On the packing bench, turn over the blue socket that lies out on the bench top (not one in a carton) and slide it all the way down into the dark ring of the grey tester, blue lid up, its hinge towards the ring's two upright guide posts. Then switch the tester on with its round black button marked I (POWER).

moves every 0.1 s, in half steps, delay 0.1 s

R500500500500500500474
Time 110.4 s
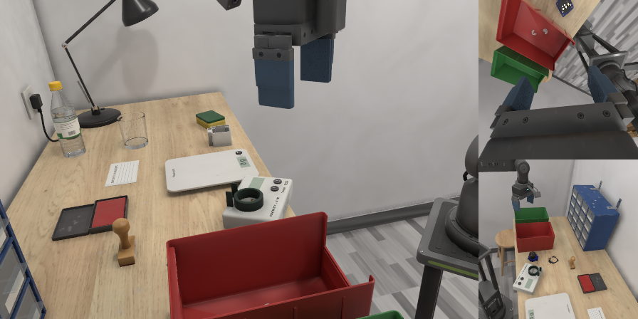C526 R515535358500600500555500584094

R500486500
R498464502500498498500
R488470518494490492500
R472502540488476480500
R463544550486470474500
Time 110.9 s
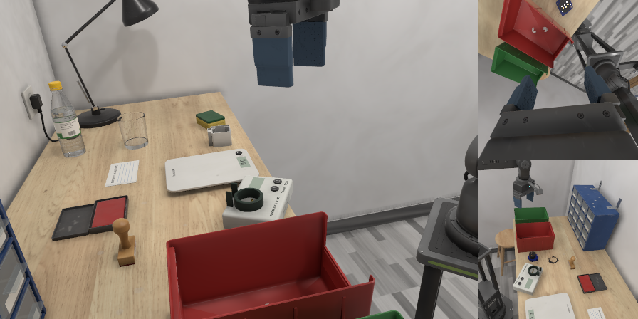C526 R514530361504600497551500586078

R464578548488472476500
R472598542490476476500
R478606536490478472500
R482606530490482466500
R484606528488484458500
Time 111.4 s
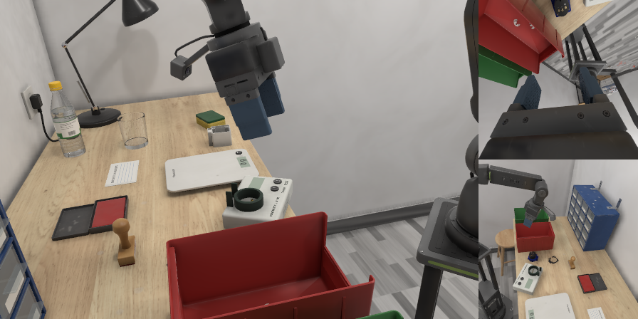C526 R505555372534594490528500596068

R488606526489486450500
R490606524487486444500
R494604518489488446500
R494602516492490454500
R496594512494492466500
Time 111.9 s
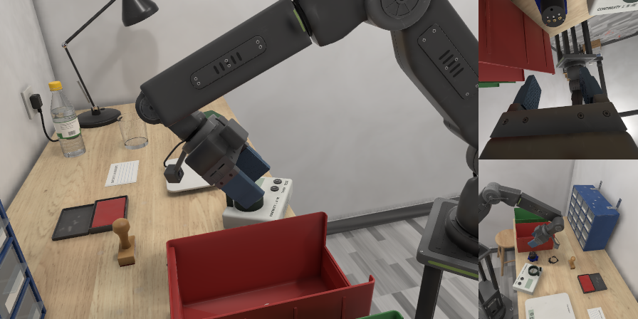C526 R503580378570570487517500598068

R496584508496496478500
R498568504498498490500
R500552502
R500532502
R500514500502500500500
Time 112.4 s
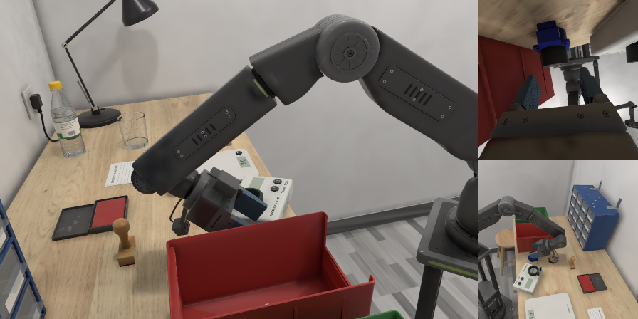C526 R503599379580559488514501599068

hold
hold
R500502500
R500516500
R502530500
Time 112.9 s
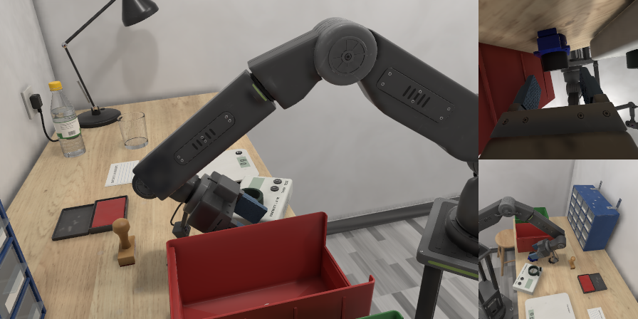C526 R502600379580559489514500599068

R502538498
R502538498
R502532498
R502524500500502500500
R500514500
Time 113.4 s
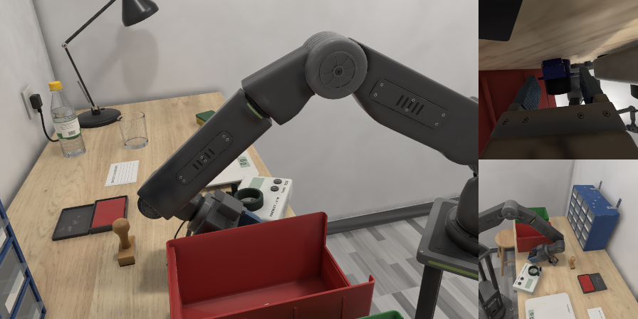C526 R503609379580559488515500599068

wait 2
R500500500500500500460
R500500500500500500460
R500500500500500500460
hold
R500500500500500500460
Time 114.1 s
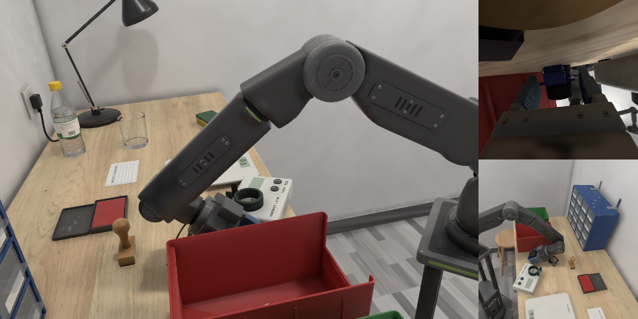C526 R503610379580559488515500599061

R500500500500500500460
R500500500500500500460
R500500500500500500490
R500500500500500500490
R500500500500500500490
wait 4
R498474500496498504500
R494452502490498512500
R484456506474494528500
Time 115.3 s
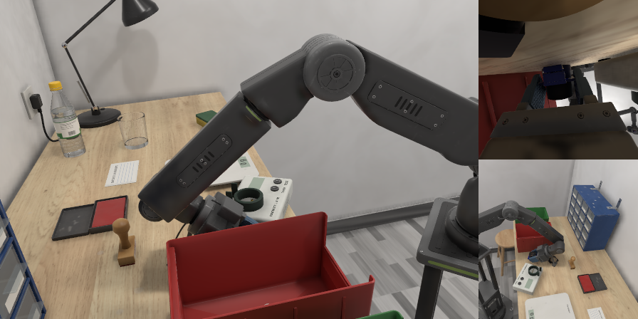C526 R503608379580559488515501599049

R474476508454488542500
R468490510440482545500
R468496510434476543500
R466500514438472545500
R460500518443468553500
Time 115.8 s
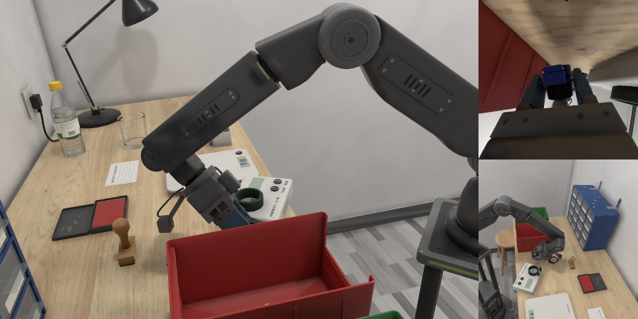C526 R496602381558574465491549587049

R456502522451470562500
R454502524457472566500
R454500528459472568500
R452500530461472570500
R452500536471470572500
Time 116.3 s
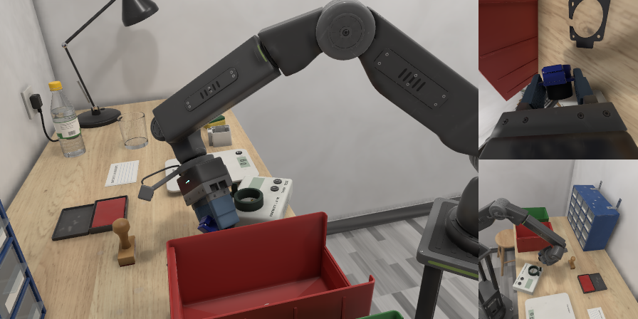C526 R485602387529579446444560557049

R450502539483470576500
R452502544489474576500
R456504544491480570500
R464516538489486556500
R472530528490492542500
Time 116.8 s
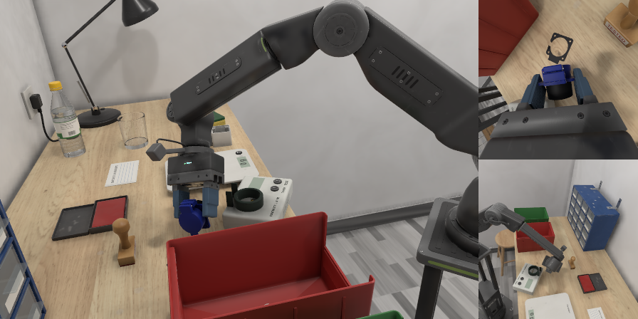C526 R471603398489574434405513530049

R484538516492496524500
R494532506
R500518500
hold
R500500500
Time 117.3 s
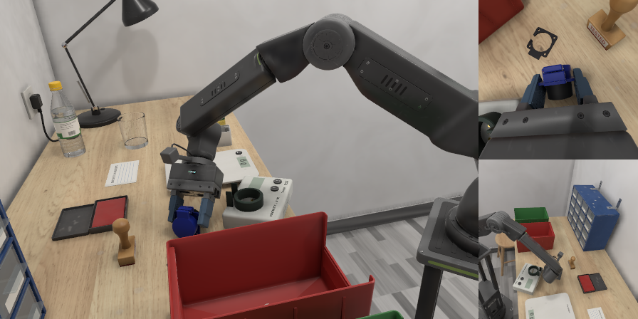C526 R468610401480569430404500527049

hold
hold
R500500500500500500519
hold
hold
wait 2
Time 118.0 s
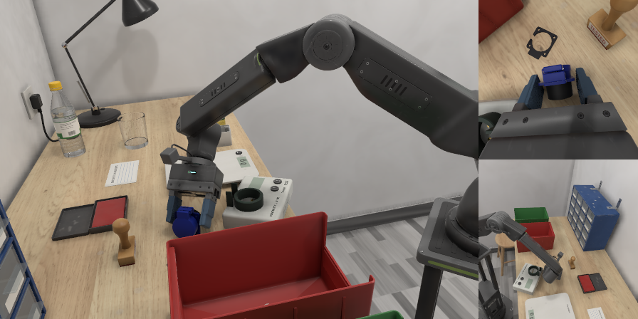C526 R468610401481569430404500527066

hold
R500488500500502500500
R500464500502506498500
R498450500510522496500
R494450502522546490500
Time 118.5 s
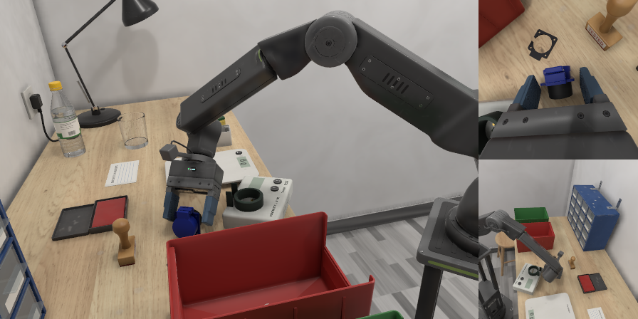C526 R468605401479570432405500530068

R494462502528564484500
R494476504530570480500
R496488504526570478500
R498490504520570476500
R500492502514570478500
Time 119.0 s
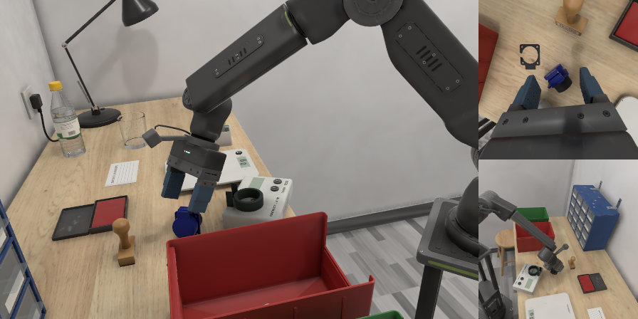C526 R467598402463586465432500573068

R498492502510568480500
R498494500506568484500
R500494500504572488500
R500496500500574490500
R500498500498576494500
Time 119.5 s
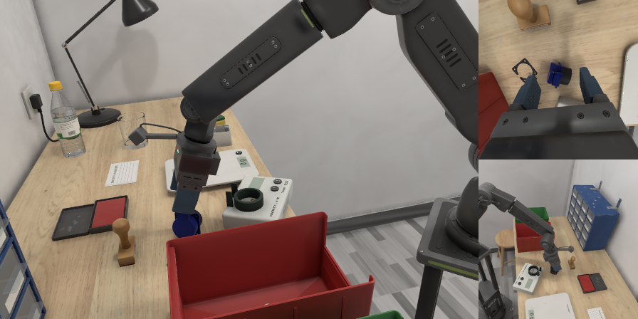C526 R467596402466594496487500599068

R500498500500576498500
R500496500500578498500
R500498498500582500500
R502500500502584502500
R502500500506582506500
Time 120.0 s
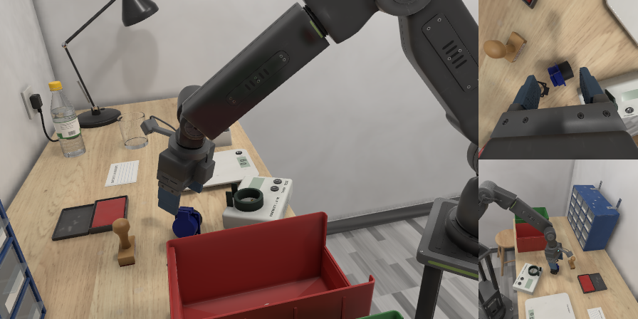C526 R467596402475595519560500580068

R502500500510582508500
R502502498514582510500
R502504500520580510500
R504508500522576506500
R504512500524572504500
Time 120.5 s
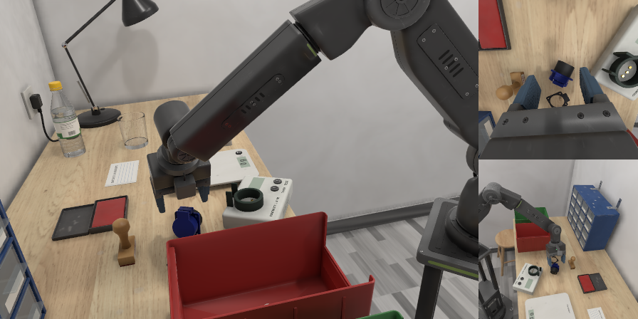C526 R467596402489590542596499527068

R504524500522564500500
R504538498516552498500
R504544498510534498500
R502540498506516500500
R500528500
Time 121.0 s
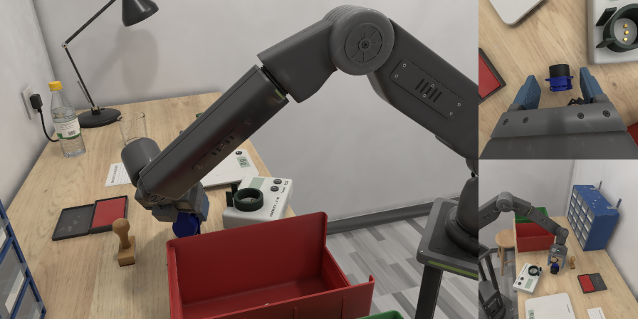C526 R469603401514582556597499476068

R500514500
hold
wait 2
R500500500500500500460
R500500500500500500460
R500500500500500500460
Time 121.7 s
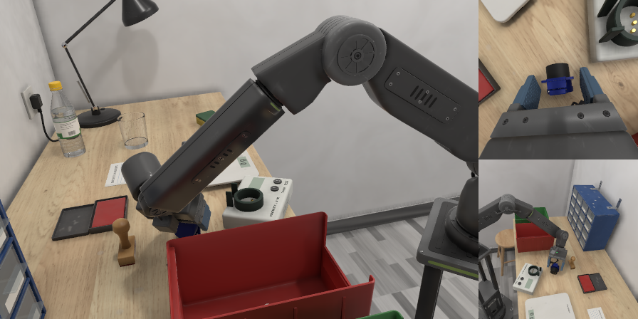C526 R469607401515581556597500474068

hold
R500500500500500500460
R500500500500500500460
R500500500500500500490
R500500500500500500490
R500486500498498500490
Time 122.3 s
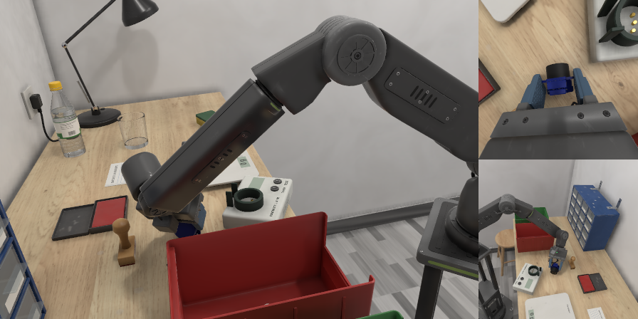C526 R469607401515581556597500474049

R502460500496496500500
R508442504484482504500
R518436508464462506500
R526444508450446503500
R530458506444438499500
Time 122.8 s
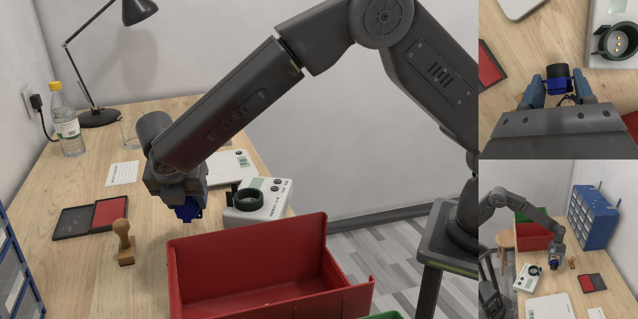C526 R472594402501592538600499498049

R532472508444438495500
R534478508446438489500
R536480508446436481500
R540480506448434473500
R544484508450434467500
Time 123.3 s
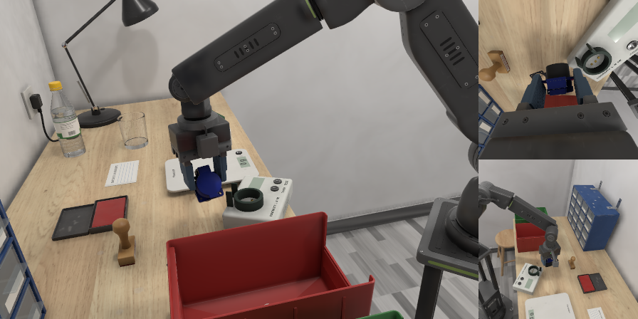C526 R481587405505599490585501552049

R546486510454436464500
R546490514458436458500
R544492516466438456500
R542502516472444456500
R536514514480454462500
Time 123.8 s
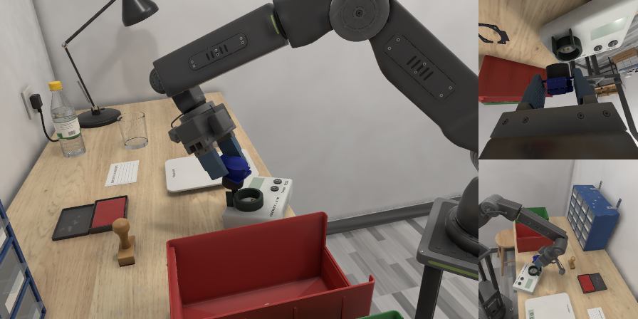C526 R493585408551582473545502589049

R524528510488466472500
R512534506496482484500
R504528502498494494500
R502514502
hold
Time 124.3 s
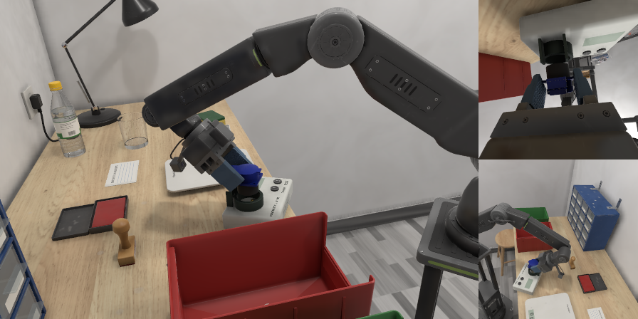C526 R496591410566572477530502595049

hold
hold
R500502500
R498508500
R498512500
R498512500
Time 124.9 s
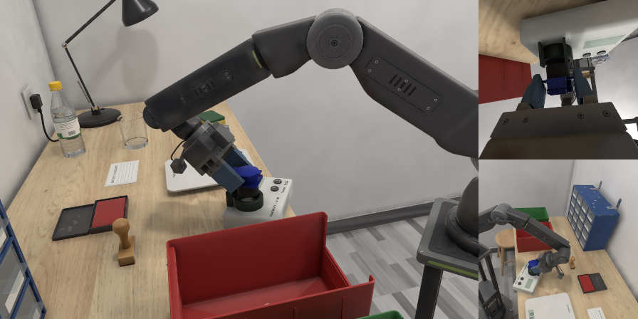C526 R496593410565572477531502595049

R500510500
R500510500
R500510500
R500510500
R500510500
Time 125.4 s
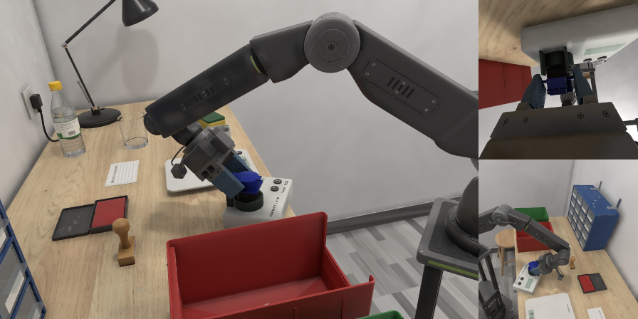C526 R496595410565572477531502595049

R500510500
R500510500
R500510500
R500510500
R500510500
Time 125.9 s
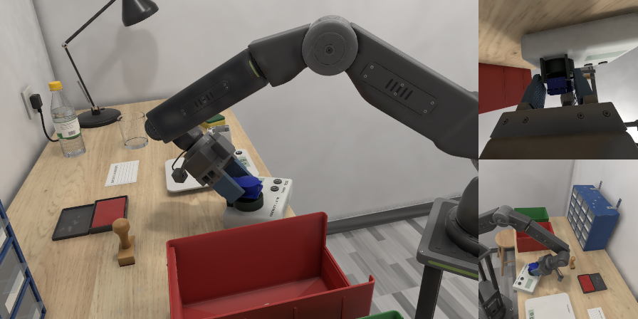C526 R496598410565572477531502595049

R500508500
hold
hold
R500500500
hold
hold
hold
R500500500500500500519
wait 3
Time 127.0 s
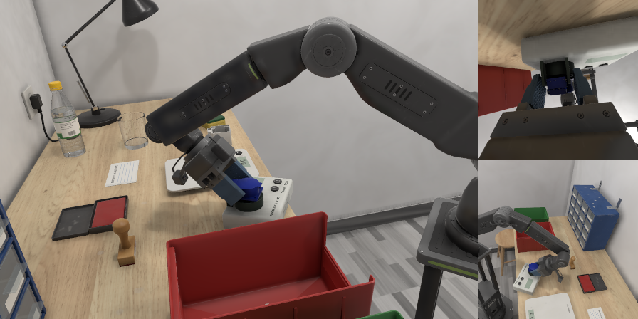C526 R496599410566572477531502595049

hold
hold
hold
hold
R500492500
R500474500
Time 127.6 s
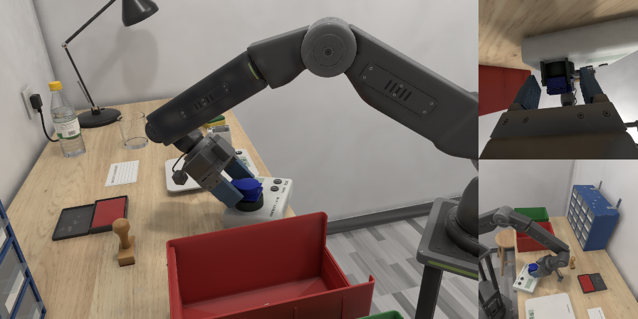C526 R496599410566572477531502595068

R502450502502500502460
R504430504504500508460
R514428510508500522460
R530454520516500548500
R546484532523500568460
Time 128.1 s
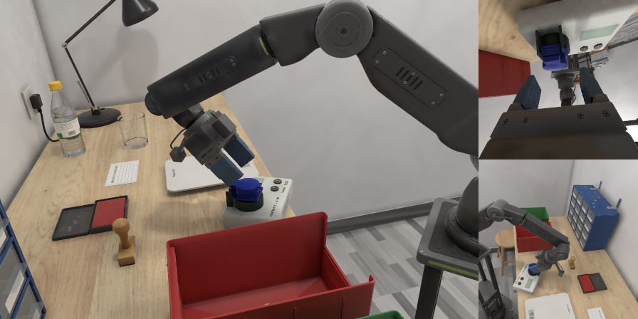C526 R498585412556580481530502595061

R556508539525500574460
R558528539523500568460
R548550532519500552461
R532564520512500532500
R516566510506500516500
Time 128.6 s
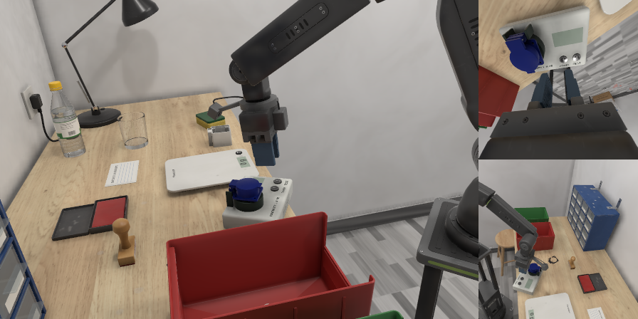C526 R511591420504600499530500595016

R506560504
R500546500
R500532500
hold
R500504500
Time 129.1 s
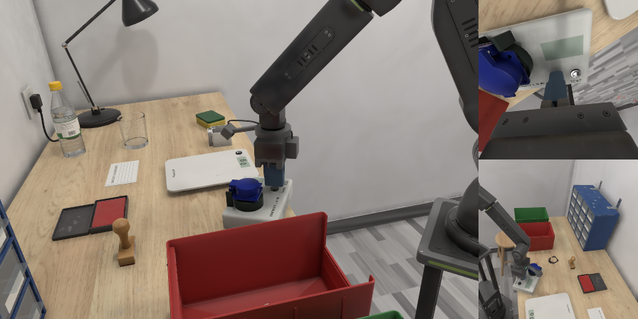C526 R512603421500600500530500595000

hold
hold
R500504500
R500508500
R500512500
R498512500
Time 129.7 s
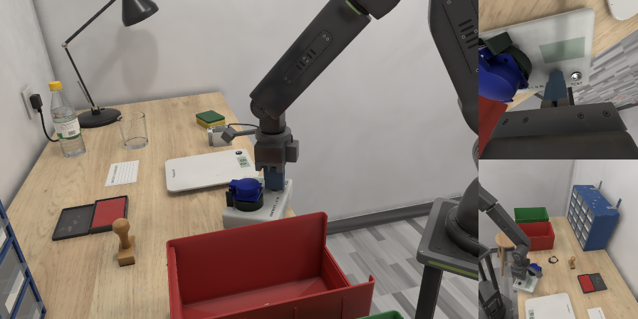C526 R512605421500600500530500595000

hold
hold
R500480500
R500450500500500500540
R508416496500500500540
R518396490500500500540
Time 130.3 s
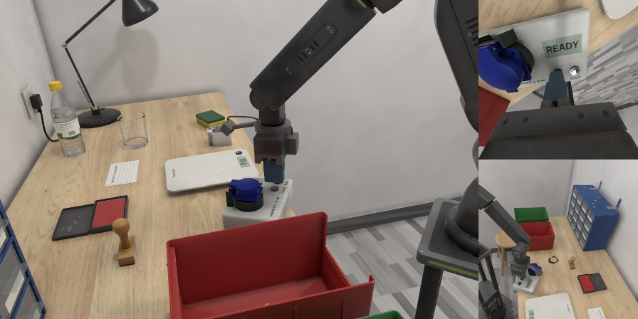C526 R513595421500600500530500595000

R526398486500500500540
R530412484500500500540
R526434486500500500540
R520452488500500500540
R512474494500500498540
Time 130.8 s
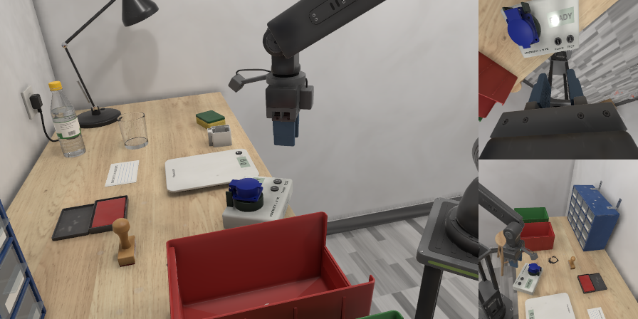C526 R519576418499600500530500595035

R504490498500500498540
R500500500500500500540
R500502500500500500536
hold
hold
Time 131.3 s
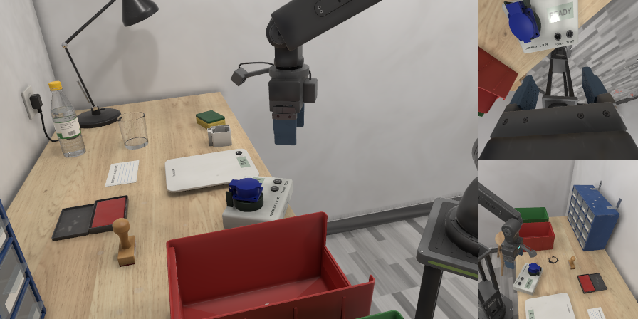C526 R520573417500600500530500595085

hold
hold
hold
hold
hold
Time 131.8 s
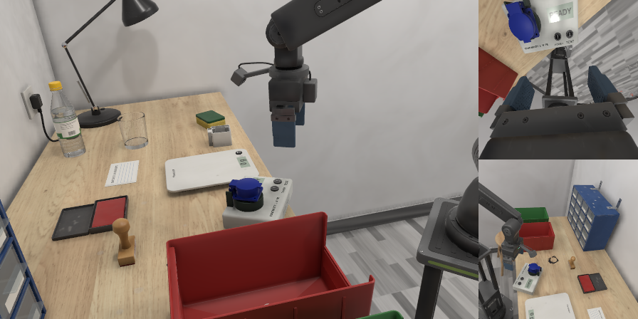C526 R520573417500600500530500595094

hold
hold
hold
hold
hold
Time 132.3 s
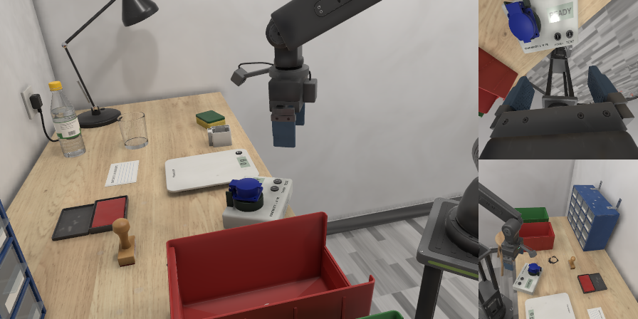C526 R520573417500600500530500595094

done
